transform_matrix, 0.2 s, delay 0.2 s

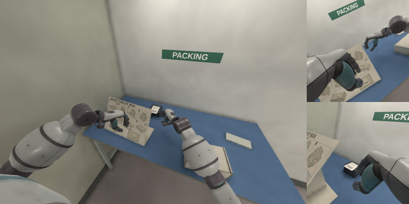R 733 123 949, 27 45 -85, 89 22 40, 30, tips 21 33 153, 30 83 155, 6 83 154. L 499 335 1039, 10 -18 -98, -96 25 -15, 24, tips 21 -36 153, 30 -80 154, 6 -81 154. Base. Head 17 36. Camera 131 24 1551, 78 23 -58, 29 -96 0
right matrix: -0.363 0.890 0.275 0.733 0.868 0.215 0.448 0.123 0.340 0.401 -0.851 0.949; gripper: 0.030; thumb: 0.021 0.033 0.153; index: 0.030 0.083 0.155; middle: 0.006 0.083 0.154
left matrix: -0.268 -0.958 0.103 0.499 -0.953 0.248 -0.177 0.335 0.144 -0.146 -0.979 1.039; gripper: 0.024; thumb: 0.021 -0.036 0.153; index: 0.030 -0.080 0.154; middle: 0.006 -0.081 0.154
base: 0.000 0.000 0.000
head: 0.290 0.620

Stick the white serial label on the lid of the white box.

right matrix: -0.430 0.825 0.368 0.800 0.778 0.132 0.614 0.170 0.458 0.550 -0.698 0.933; index: 0.030 0.084 0.155
left matrix: -0.269 -0.958 0.104 0.499 -0.952 0.248 -0.178 0.336 0.145 -0.146 -0.979 1.039; middle: 0.005 -0.081 0.154
